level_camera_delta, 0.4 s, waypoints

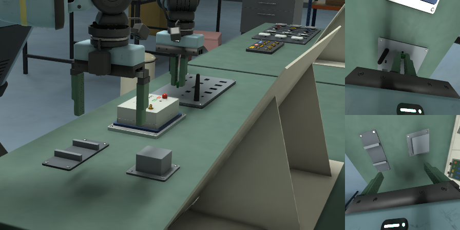R -95 303 953, 1 100 0, 92 -1 -38, 110. L 31 356 1415, 0 100 -1, -93 1 38, 10. Base. Camera 412, 1 30 95, 100 -5 0

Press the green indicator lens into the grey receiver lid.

R500500500 L470442375500500500490 B500500500
